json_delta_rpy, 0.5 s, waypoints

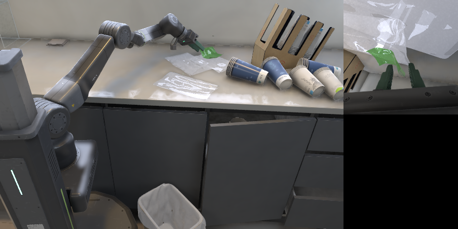R 698 -623 837, 14 -74 -66, 76 51 -41, 32. Camera -759 -367 1422, 82 -6 -57, -7 -100 1

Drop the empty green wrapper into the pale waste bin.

{"arm": {"position": {"x": 0.0, "y": 0.0, "z": 0.1}, "rotation": {"roll": -0.1, "pitch": -0.1, "yaw": 0.0}, "grip": 0.00}}
